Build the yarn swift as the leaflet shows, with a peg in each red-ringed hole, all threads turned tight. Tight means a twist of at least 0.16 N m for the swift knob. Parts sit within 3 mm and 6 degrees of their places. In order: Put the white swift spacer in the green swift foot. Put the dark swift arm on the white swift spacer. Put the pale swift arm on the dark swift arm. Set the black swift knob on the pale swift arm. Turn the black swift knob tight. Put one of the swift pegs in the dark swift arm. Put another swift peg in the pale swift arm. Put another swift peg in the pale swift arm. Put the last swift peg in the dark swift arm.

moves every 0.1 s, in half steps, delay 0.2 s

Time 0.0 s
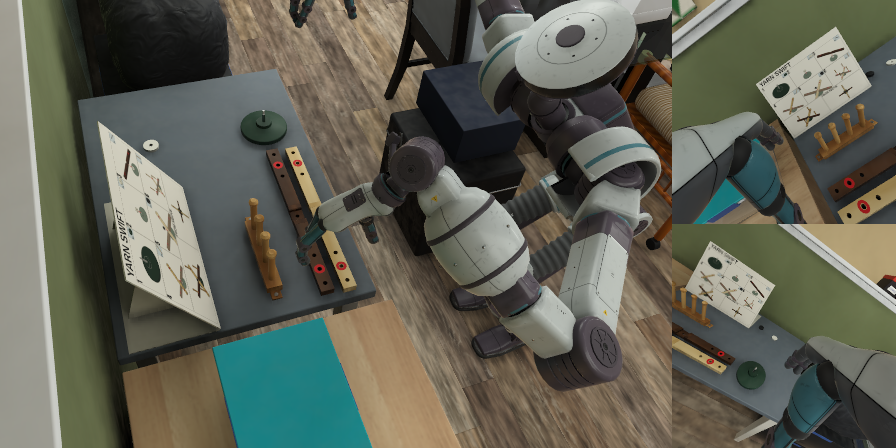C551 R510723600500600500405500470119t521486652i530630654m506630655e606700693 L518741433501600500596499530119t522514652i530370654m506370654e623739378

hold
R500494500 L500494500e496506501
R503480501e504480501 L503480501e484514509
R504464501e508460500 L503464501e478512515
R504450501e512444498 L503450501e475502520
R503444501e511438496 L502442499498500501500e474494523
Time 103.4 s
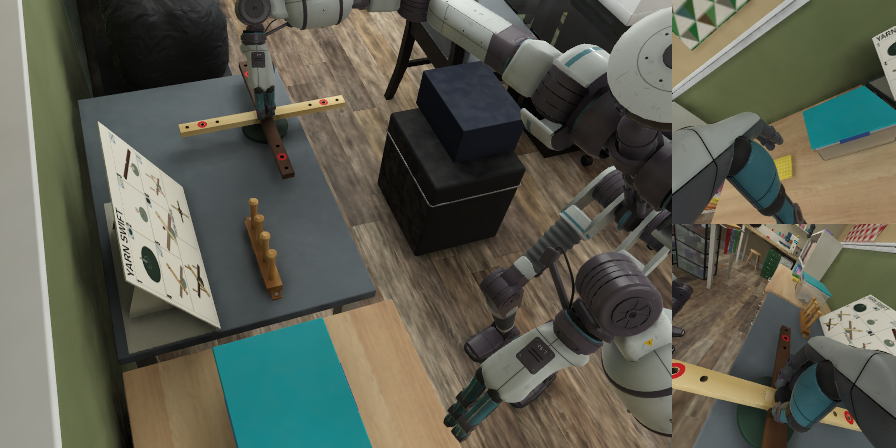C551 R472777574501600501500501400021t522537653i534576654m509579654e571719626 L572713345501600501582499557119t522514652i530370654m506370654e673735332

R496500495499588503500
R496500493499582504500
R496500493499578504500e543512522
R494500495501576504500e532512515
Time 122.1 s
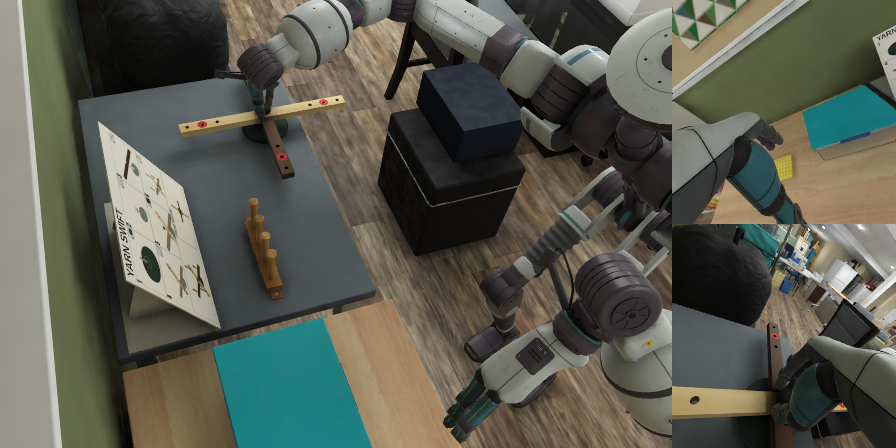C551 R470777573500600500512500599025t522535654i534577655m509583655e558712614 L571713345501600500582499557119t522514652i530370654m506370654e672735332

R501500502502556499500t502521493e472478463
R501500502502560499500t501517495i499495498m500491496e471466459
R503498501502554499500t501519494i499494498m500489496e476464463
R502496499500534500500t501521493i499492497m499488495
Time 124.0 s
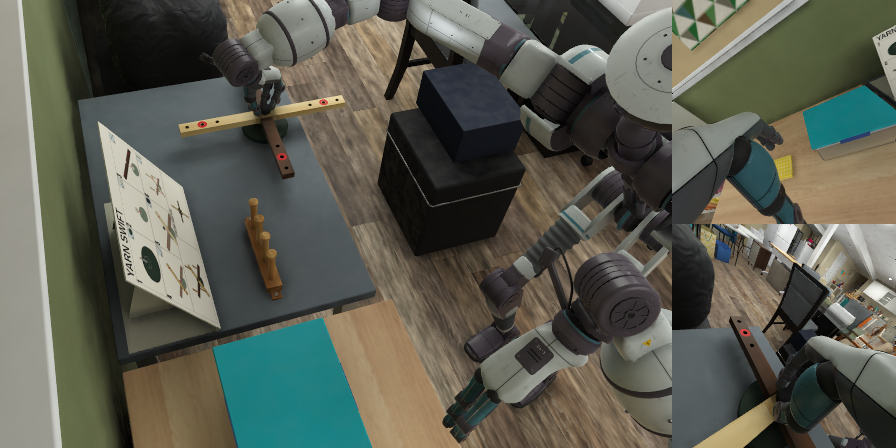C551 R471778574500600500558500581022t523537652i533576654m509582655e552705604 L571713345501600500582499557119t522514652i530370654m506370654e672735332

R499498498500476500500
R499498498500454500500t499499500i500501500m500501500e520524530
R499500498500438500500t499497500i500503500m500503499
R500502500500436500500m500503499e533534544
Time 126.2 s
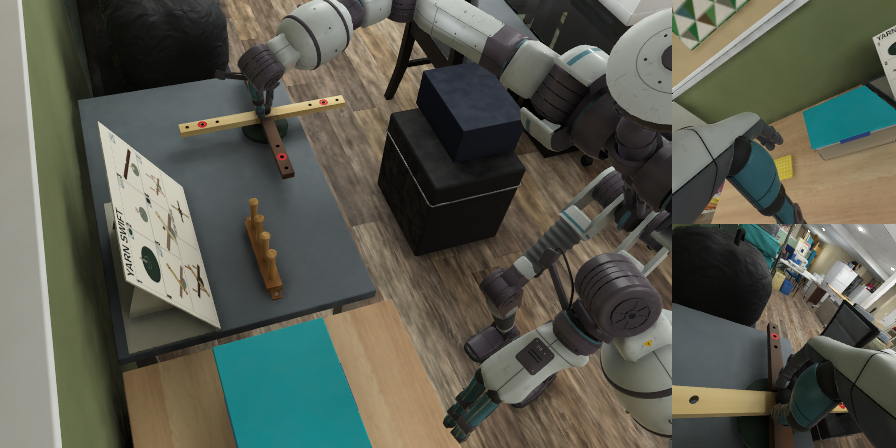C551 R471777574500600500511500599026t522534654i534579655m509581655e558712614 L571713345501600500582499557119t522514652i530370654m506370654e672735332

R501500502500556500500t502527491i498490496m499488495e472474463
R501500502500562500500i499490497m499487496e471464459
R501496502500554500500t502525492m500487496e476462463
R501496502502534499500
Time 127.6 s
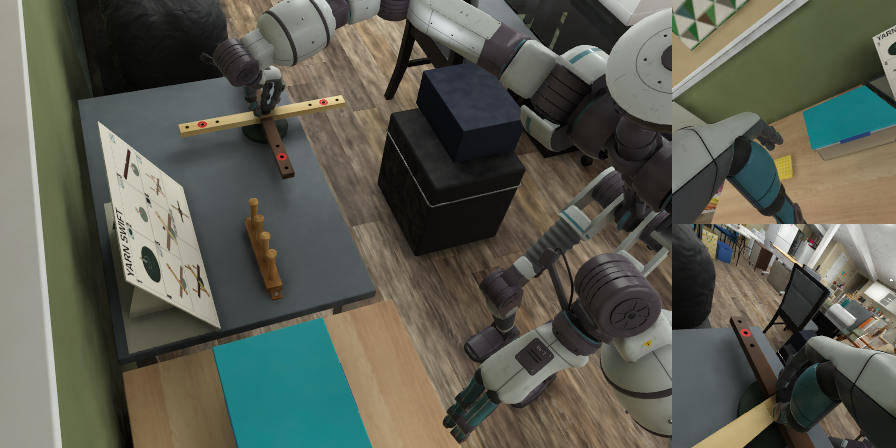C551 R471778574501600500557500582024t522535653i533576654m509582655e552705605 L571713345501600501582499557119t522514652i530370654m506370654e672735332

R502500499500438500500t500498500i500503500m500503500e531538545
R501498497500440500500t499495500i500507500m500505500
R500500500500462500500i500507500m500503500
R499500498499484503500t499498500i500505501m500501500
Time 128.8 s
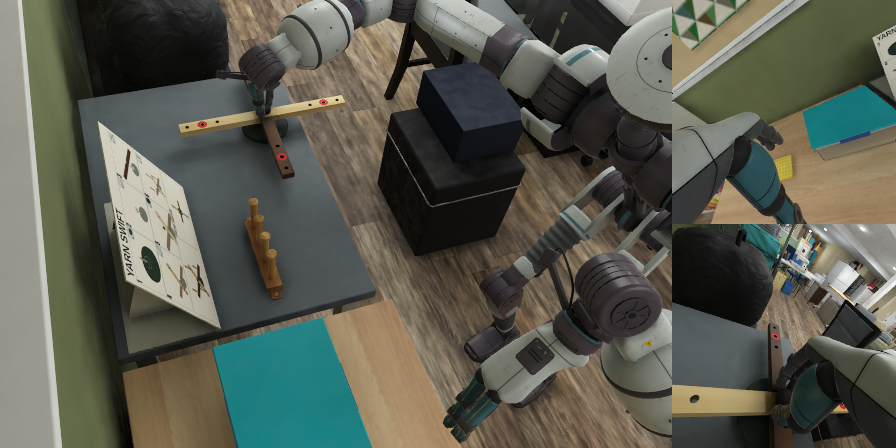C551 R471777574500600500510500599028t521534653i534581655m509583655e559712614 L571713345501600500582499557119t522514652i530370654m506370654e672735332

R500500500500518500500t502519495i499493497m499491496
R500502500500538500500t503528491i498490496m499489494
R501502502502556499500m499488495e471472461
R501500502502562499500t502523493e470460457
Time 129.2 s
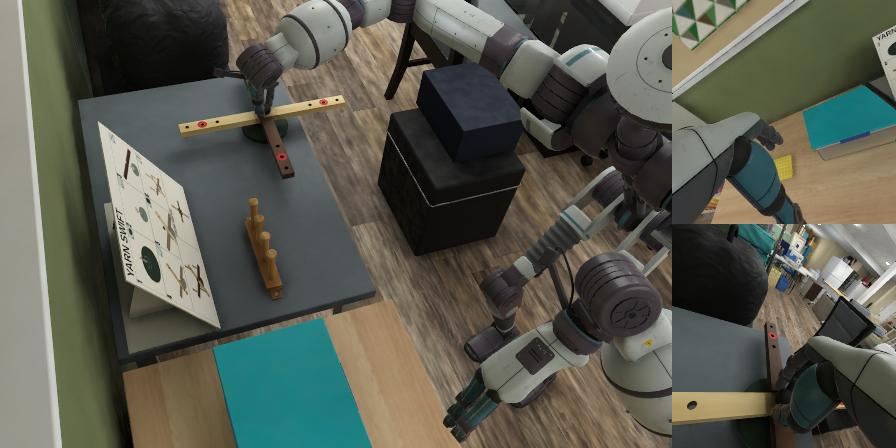C551 R471777574500600500517500599023t522535653i533576654m509581655e558712613 L571713345501600500582499557119t522514652i530370654m506370654e672735332

R501496502502554499500t501524492i499490497m499486495e476458461
R501498502500534500500
hold
Rt502522493i498493497m500487495
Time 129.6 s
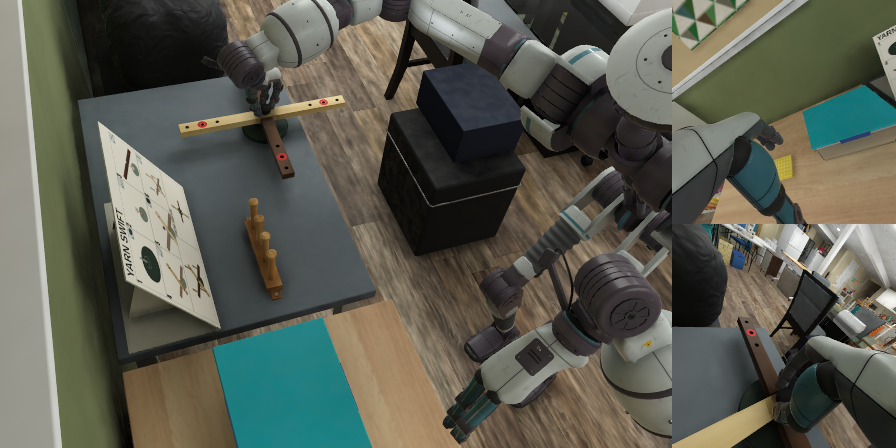C551 R471778574500600500554500584021t522537653i533575654m509581654e552706605 L571714345501600500582499557119t522514652i530370654m506370654e672735332

Rt501518495i498495498m500489496
Rt501515496i499496499m500491497
Rt500505499i500498500m500497499
R502498499499498498500t500500499i501499500m499500500
R502500499499494498500t500500499i500500499
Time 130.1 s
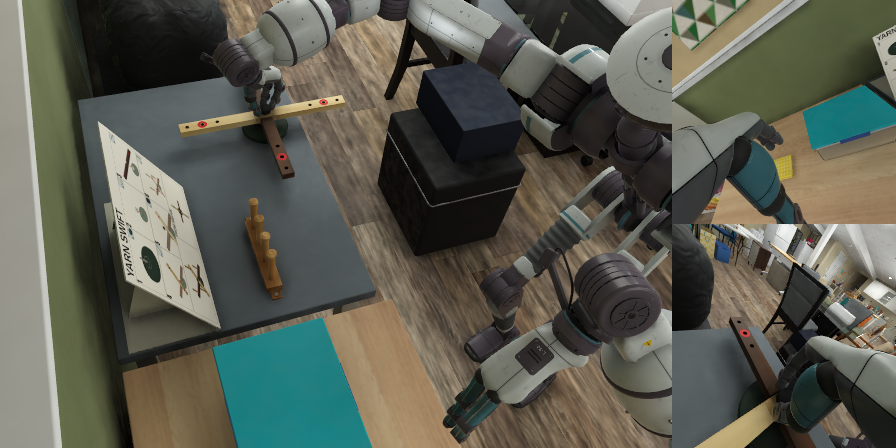C551 R470778574500600500558500581021t522536653i534575654m509581655e552705604 L571713345501600500582499557119t522514652i530370654m506370654e672735332

R500500500500484500500t500500499i500501500m500501500
R499500498500464500500e516522524
R501500497500444500500t500498500i500503500m500503499
R502500499500434500500t500496501i500504500m500505500e533538546
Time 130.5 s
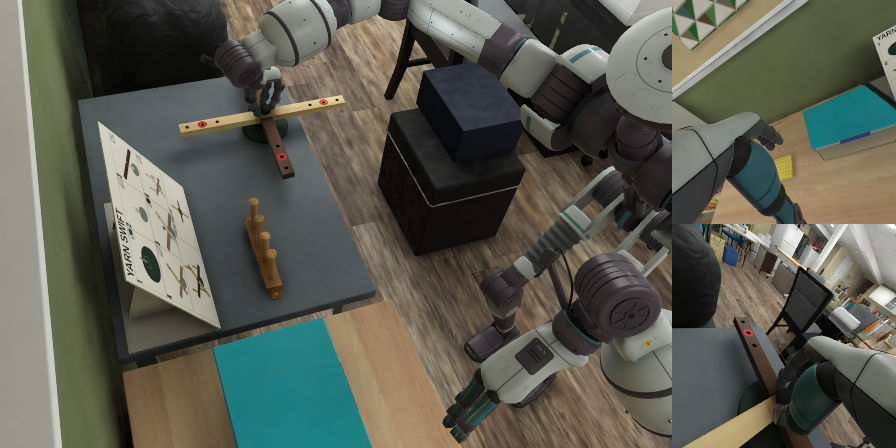C551 R470778574500600500552500586025t522534652i534576654m508583655e552705605 L571713345501600501582499557119t522514652i530370654m506370654e672735332

R499498498498434501500t500496501m500504500
R500500500500452500500i500504500m500501500
R499500498501472502500t500499500i500504500m501499500
R499502498501488502500i500504501
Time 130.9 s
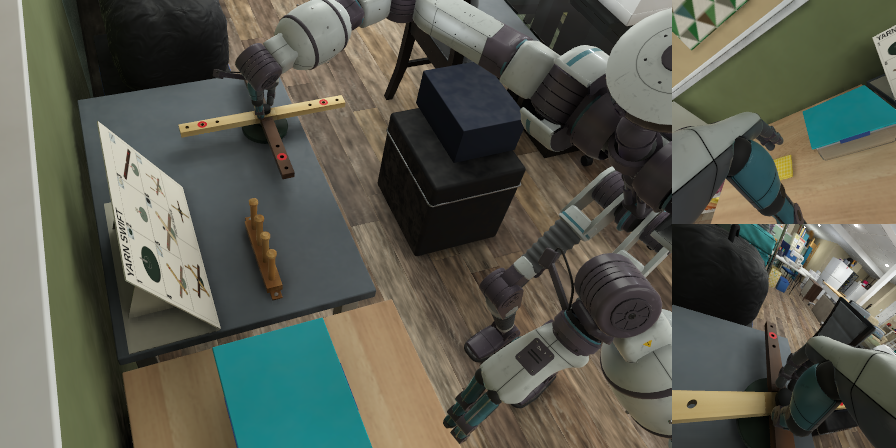C551 R471777574501600500510500600033t522531653i534580654m508587655e558712613 L571713345501600501582499557119t522514652i530370654m506370654e672735332

hold
Ri499502500
R500500500498500501500
Ri500501500
Rt500501500i500499500m500498500
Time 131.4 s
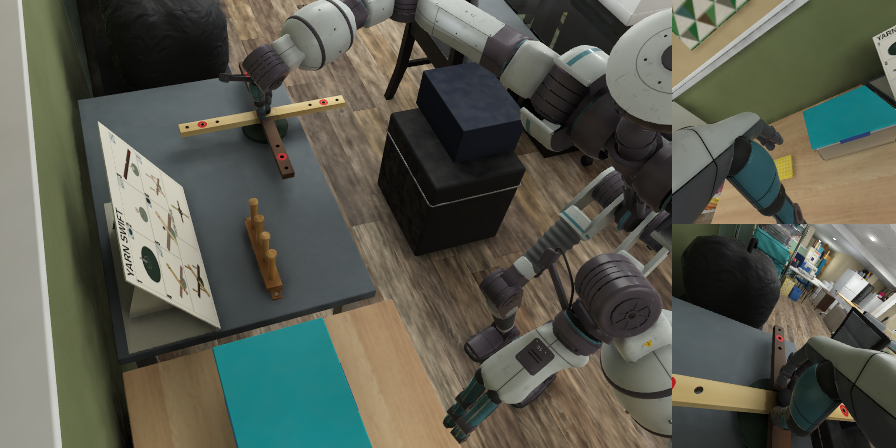C551 R470777573500600501501499600035t522530653i534585655m509586655e560713615 L571713345501600501582499557119t522514652i530370654m506370654e672735332

Rt500504500i500495500m500495500
Rt500508500i500492500m500495500
R500500500500502500500t500509500i500496500m500495500
R501500502500504500500t500498500i500496500m500500499
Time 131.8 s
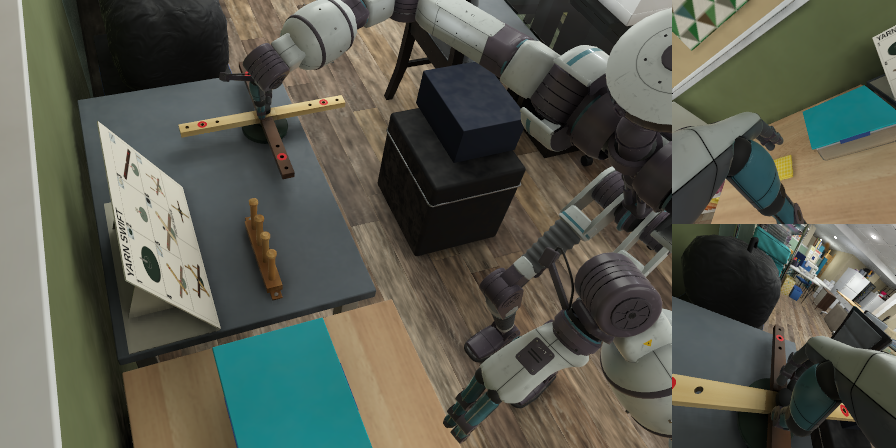C551 R470777573500600500501500600032t522532653i534584654m509584655e560713616 L571713345501600500582499557119t522514652i530370654m506370654e672735332

R501500502500510500500t500503499i500499500m500497499
R501502502500518500500t501514496i499494498m499492497
R500500500502538499500t502524493i498490497m499488496
R500500500502556499500t502526492i499490497m499488496e467480460
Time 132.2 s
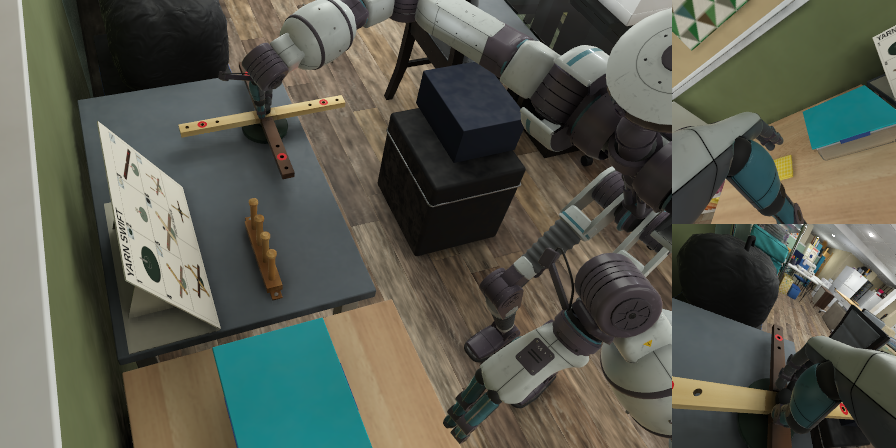C551 R471777574500600500505500600026t522534653i534578654m509582654e560713615 L571713345501600500582499557119t522514652i530370654m506370654e672735332

R501500502500566500500m500487495e465464454
R501500502500564500500i499490497e470460457
R501498502500546500500i498491497
R501500502499524498500m499486495e491484484
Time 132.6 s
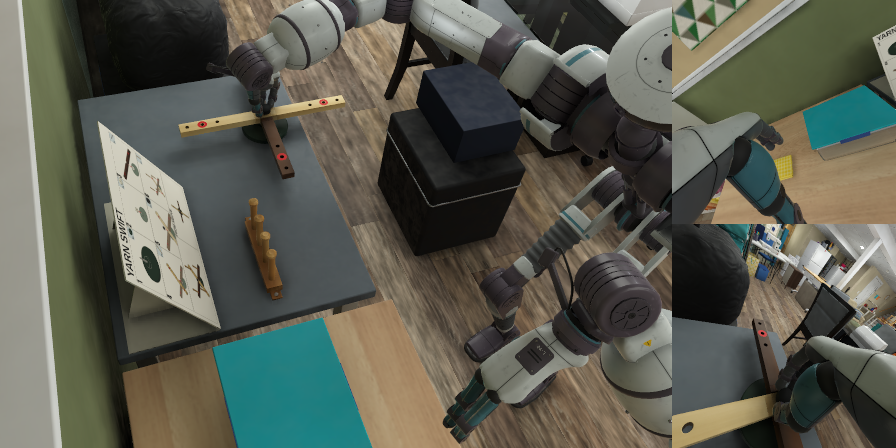C551 R471778574500600500539500592021t522537653i534575654m509581654e554709609 L571713345501600500582499557119t522514652i530370654m506370654e672735332

R501500502499508498500t501522493i498493497m499487495
Rt501518494i499495498m499489496
Rt501517495m500490496
Rt501519494i499494498m500489496
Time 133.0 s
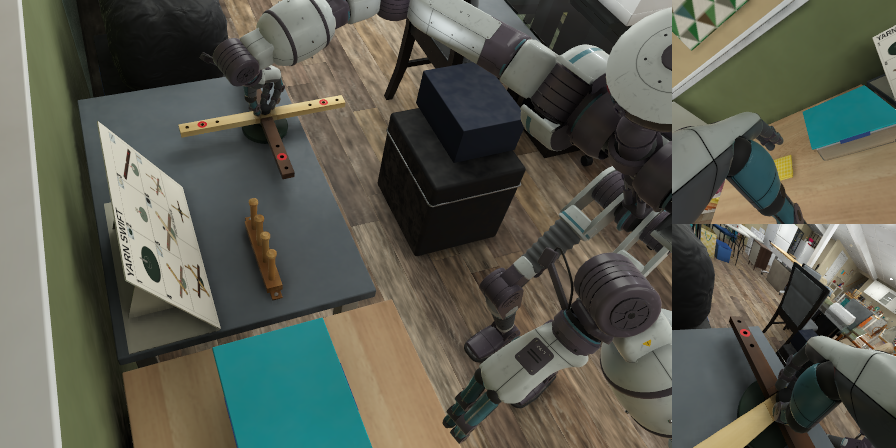C551 R471778574500600499558500581021t522537653i533575654m509581654e552705604 L571713345501600500582499557119t522514652i530370654m506370654e672735332

Rt501516496i499495499m500491497
Rt500505499i500498500m500497499
Rt500499500i500501500m499500500
R500500500500494500500m500501500
R499500498500484500500i500501500m500501500
R499500498500464500500t500500499i500501500m500501500e516522524
R499500498500444500500t500498500i500503500m500503500
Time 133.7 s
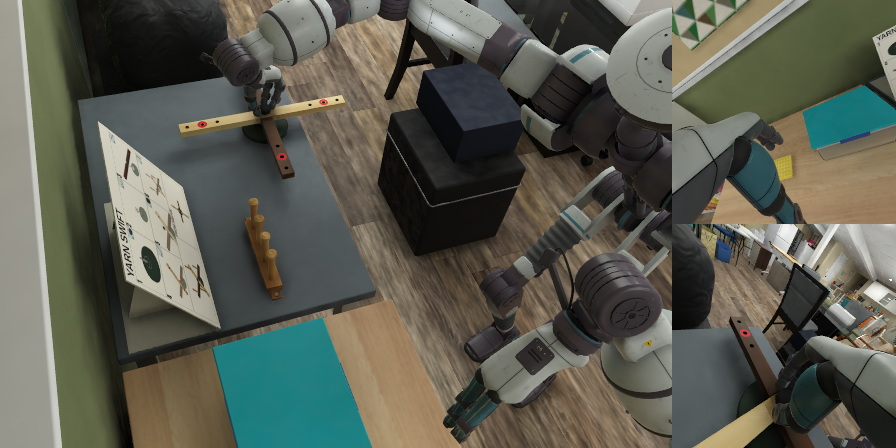C551 R471778574501600500557500582025t522534653i534577654m509582655e552705605 L571713345501600500582499557119t522514652i530370654m506370654e672735332

R500502500500434500500t499496500i500504500m500504500e533538546
R501500497500434500500t499496500m500503500
R502500499501452502500t499498500i500504500m500501500
R499498498499472503500i500503500
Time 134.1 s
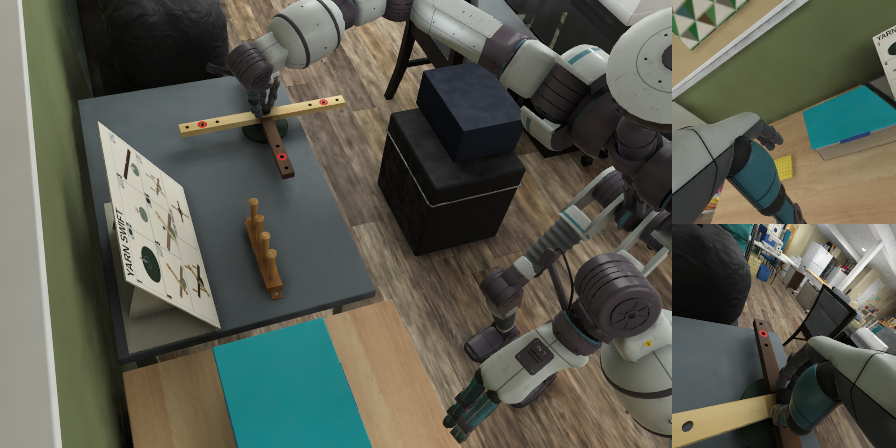C551 R470777574501600500526500597030t522533653i534580654m509585655e556710611 L571713345501600501582499557119t522514652i530370654m506370654e672735332

R499500498498488501500i500503501m500499500
hold
hold
Ri500501500
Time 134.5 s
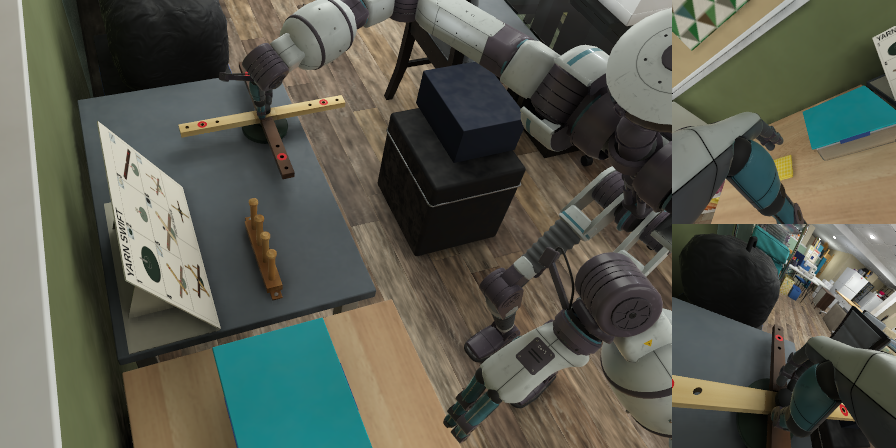C551 R471777574500600500502500600035t522530653i534584654m509586655e560713616 L572713345501600501582499557119t522514652i530370654m506370654e672735332

Ri500497500m500498500
Rt500504501i500494500m500494500
Rt500508501
R500500500500502500500t500506501i500494500m500494500
R500500500500504500500t500500499i500499499m500498499
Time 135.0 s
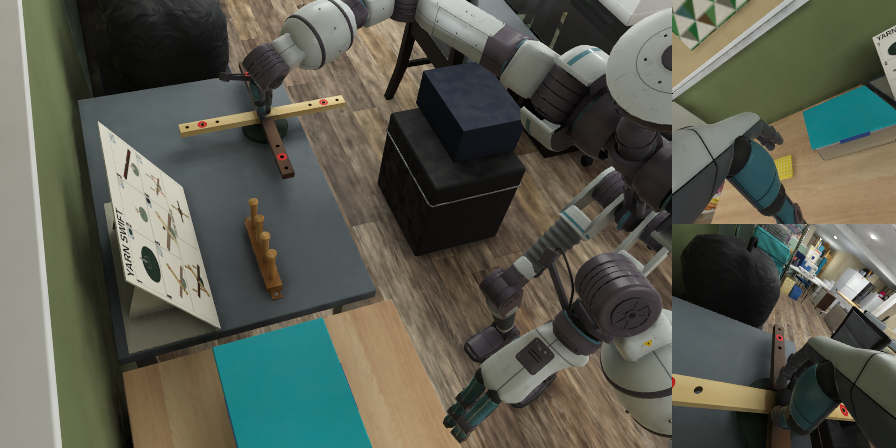C551 R471777573500600500502500600029t522532653i534581655m509582655e560713616 L571713345501600500582499557119t522514652i530370654m506370654e672735332

R500502500500510500500t500509497i499495498m500494497
R498502501500518500500t501520494i498492497m500490495
R498500501500538500500t502527492i498489497m499487495
R501500502500556500500m499487495e470480463
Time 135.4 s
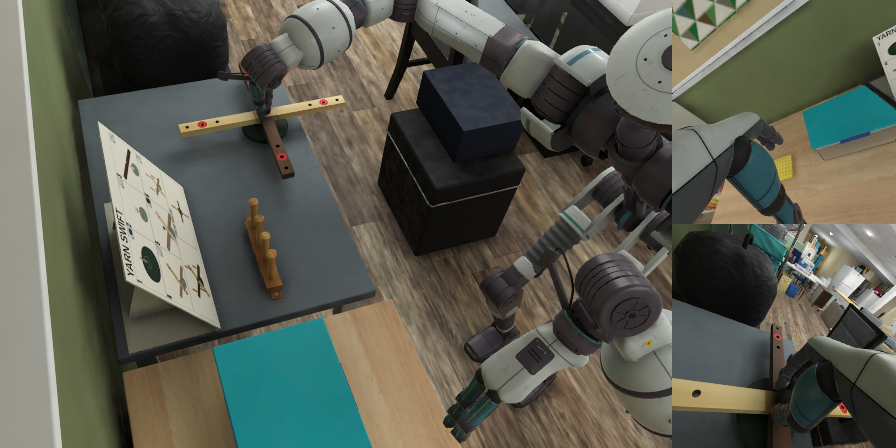C551 R471778574500600500507500600024t522535653i533576654m509581654e560713615 L571713345501600500582499557119t522514652i530370654m506370654e672735332

R501500502502560499500t503523493e468466458
R501498502502554499500t503525492i499490497m499486495e474464462
R501498502502534499500
hold
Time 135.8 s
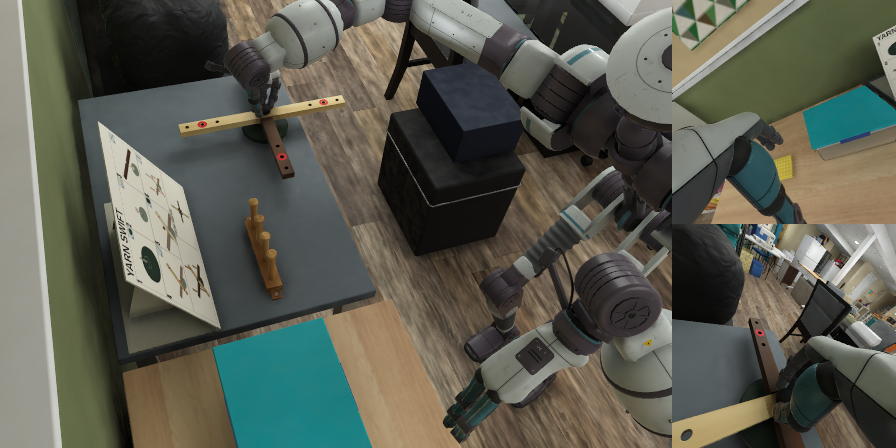C551 R471778574500600500542500591021t522537653i533575654m509581654e555709609 L571713345501600500582499557119t522514652i530370654m506370654e672735332

R500498500500502500500t502522493i498492497m500487495
Rt501517495i499495498m500489496
Rt501513497i499496499m500492498
Rt500505499i500498500m500497499
R500500500500498500500t500500499i500499500m499500500
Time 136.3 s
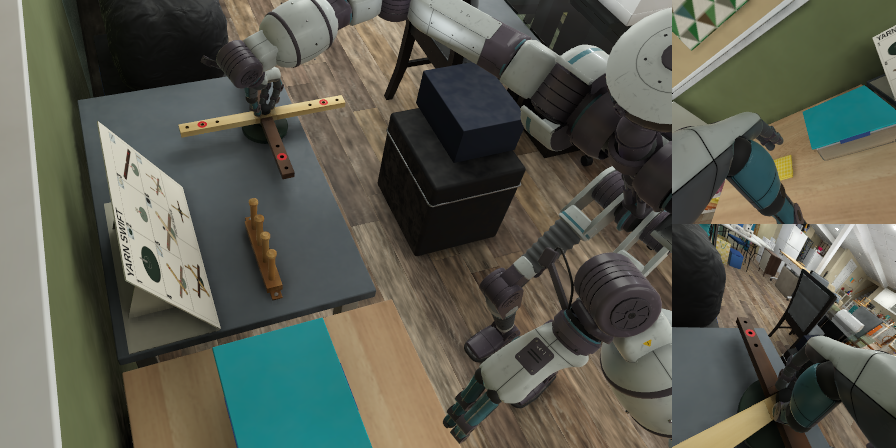C551 R471777574500600500551500586022t522536653i533575654m508581655e553706606 L571713345501600500582499557119t522514652i530370654m506370654e672735332

R500500500500492500500t500499500i500500499
R500500500500484500500m500501500
R499500498500464500500i500501500e516522524
R501500497500442500500t500498499i500503500m500503499
R501502497497416499500t499495500i500508501m500505499
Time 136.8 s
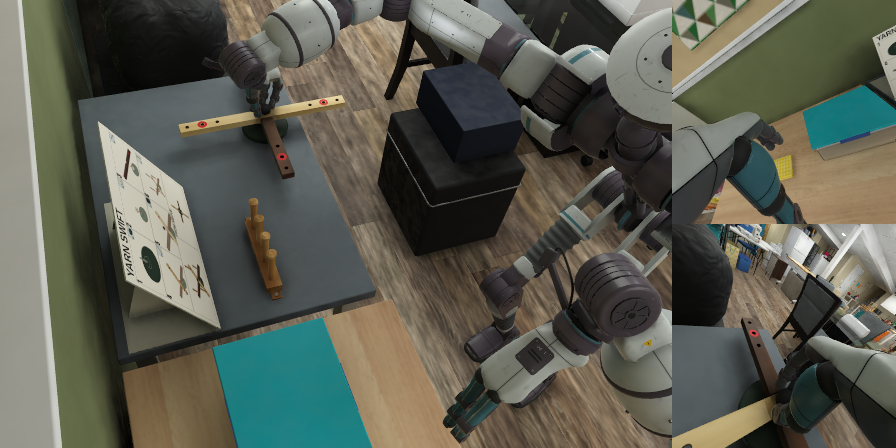C551 R470777574500600500544500590025t522534653i534576653m508583655e553707607 L571713345501600501582499557119t522514652i530370654m506370654e672735332

R501502497497396499500i500508501m501504499
R501500497498384501500t499498500m501501500
R501500497499382503500
R503500497497382503500
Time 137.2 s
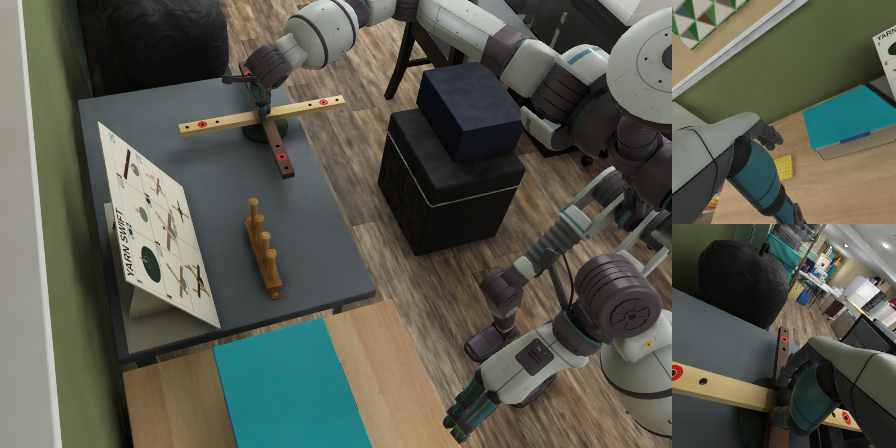C551 R471778573502600500483500598036t522530653i534584655m509587654e561713617 L571713345501600501582499557119t522514652i530370654m506370654e672735332

R503502497496384501500
R504500499496390501500
R502500499496398501500e579548545
R502502499496404501500
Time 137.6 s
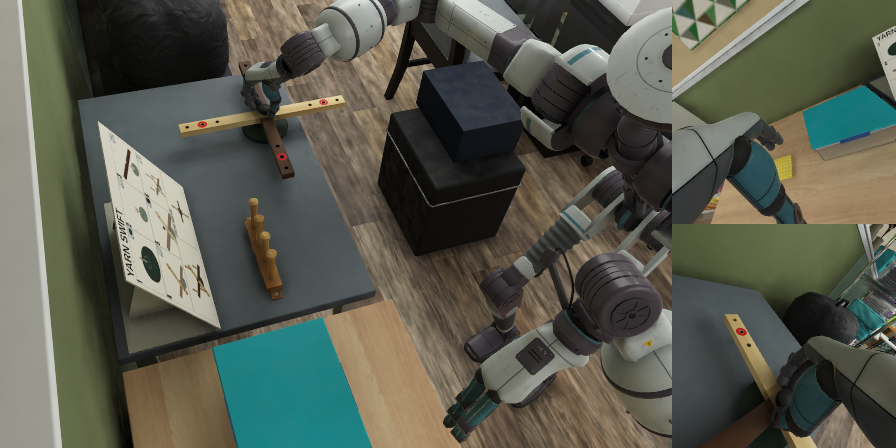C551 R471777573502600501416501554035t521530653i534585655m509586654e579724632 L571713345501600501582499557119t522514652i530370654m506370654e672735332

R500502500494410502500
R501502502494416502500e536490520
R501500502496420499500
R503500501496420499500
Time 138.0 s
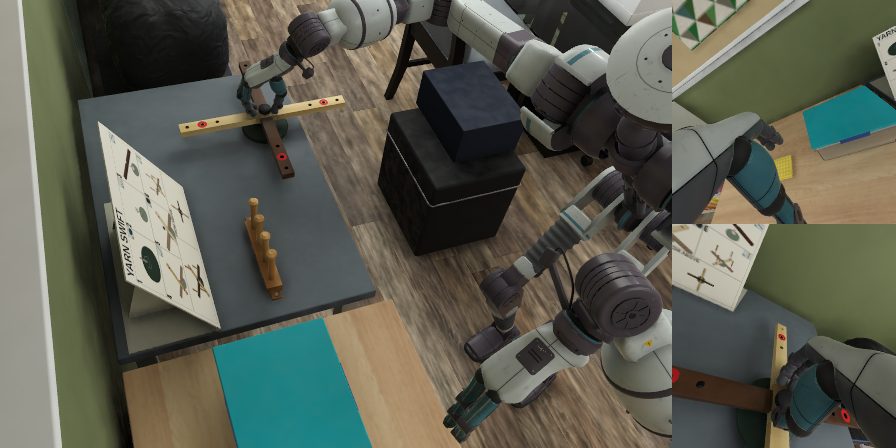C551 R471777573501600502401501490035t521530653i534585655m509586654e592731639 L571713345501600501582499557119t522514652i530370654m506370654e672735332

R500498500496422499500
R499502503496424499500
R498500501497420499500
R500500500497420497500
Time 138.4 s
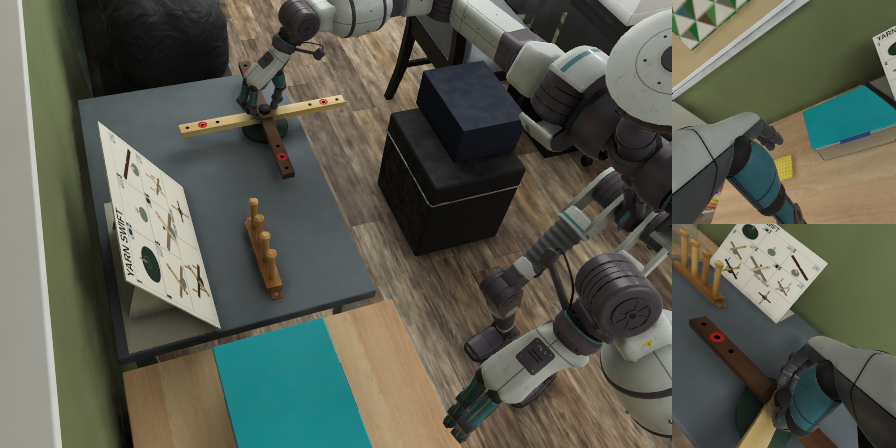C551 R472777573500600501421501439036t521530653i534585655m509586654e593728640 L571713345501600501582499557119t522514652i530370654m506370654e672735332

R500500500497416497500
R498500501497410497500
R498500501499410496500
R498500501499420496500
